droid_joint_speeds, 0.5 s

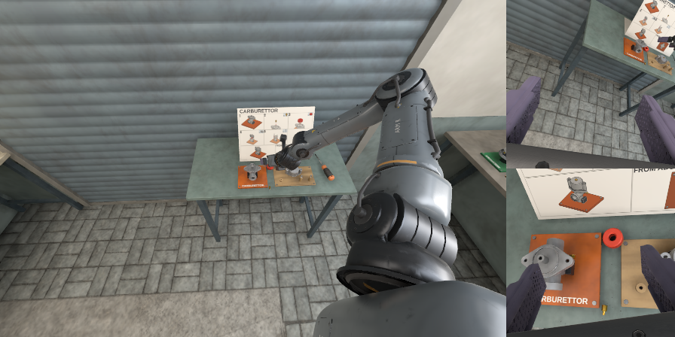R joints 20 101 -67 113 -17 -40 -36, 352 -638 179, 44 -48 -76, -79 -61 -7, 94. L joints 75 65 -53 97 -66 33 -100, 546 244 499, 24 -82 -53, -85 -44 30, 94. Torso joints 615. Base. Head -65 52. Camera 191 -68 862, 26 -56 -79, -91 -42 0

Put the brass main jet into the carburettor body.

[-0.16, -0.04, -0.08, -0.09, 0.12, -0.14, 0.06, 0.00, 0.00, 0.00, 0.00, 0.00, 0.00, 0.00, 0.00, 0.00, 0.000, 0.000, 0.000, 0.000, 0.00, 0.00]
